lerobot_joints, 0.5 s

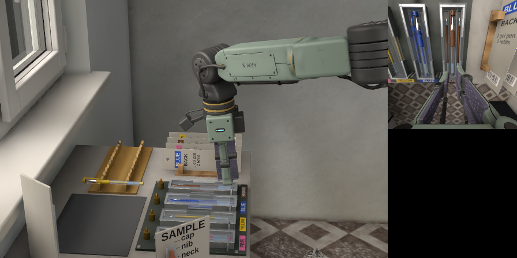R joints -82 98 103 117 84 80 -45, 586 180 40, -12 -2 -99, 21 -98 0, 14. Torso joints 575. Base. Camera 314 1298 633, 27 -88 -39, -96 -30 0
{"j1.pos": -82.4, "j2.pos": 98.2, "j3.pos": 103.1, "j4.pos": 117.4, "j5.pos": 83.6, "j6.pos": 79.8, "j7.pos": -44.9, "grip.pos": 11, "t1.pos": 575.0, "forward.pos": 0.0, "left.pos": 0.0, "turn_left.pos": 0.0}

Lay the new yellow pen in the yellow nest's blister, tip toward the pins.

{"j1.pos": -69.8, "j2.pos": 102.9, "j3.pos": 105.5, "j4.pos": 110.9, "j5.pos": 87.8, "j6.pos": 84.7, "j7.pos": -51.4, "grip.pos": 11, "t1.pos": 575.0, "forward.pos": 0.0, "left.pos": 0.0, "turn_left.pos": 0.0}
